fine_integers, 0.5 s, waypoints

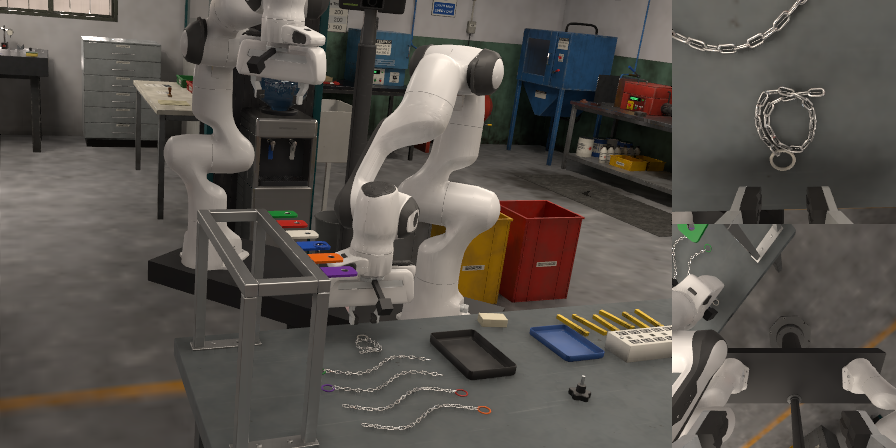R 405 67 472, 0 0 -100, 0 -100 0, 80. L 443 334 48, 0 0 -100, 72 -70 0, 32. Camera 1718 864 667, -86 -42 -29, -46 88 9
40488,6658,47198,-31415,-15,-7,8000,44263,33404,4782,-28905,-12258,21,3162

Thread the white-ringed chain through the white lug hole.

40477,6659,47210,-31414,-17,-4,8000,44217,33470,1140,-28907,-12263,20,3162
